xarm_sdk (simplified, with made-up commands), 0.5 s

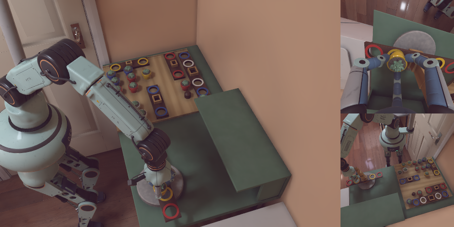R 453 -370 130, 0 0 -100, 10 99 0, 40, tips 0 -27 146, 23 14 146, -26 15 146. Base. Camera 473 -900 1130, 4 65 -76, 99 -11 -4
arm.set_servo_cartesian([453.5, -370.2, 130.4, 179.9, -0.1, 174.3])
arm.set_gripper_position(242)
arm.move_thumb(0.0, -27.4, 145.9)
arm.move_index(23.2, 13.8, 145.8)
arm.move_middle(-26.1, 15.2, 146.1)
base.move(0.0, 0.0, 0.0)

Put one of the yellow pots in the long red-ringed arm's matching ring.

arm.set_servo_cartesian([469.2, -368.9, 127.0, 180.1, 0.6, 175.3])
arm.set_gripper_position(153)
arm.move_thumb(0.0, -5.2, 135.8)
arm.move_index(-3.1, -2.2, 130.4)
arm.move_middle(0.2, -3.4, 131.1)
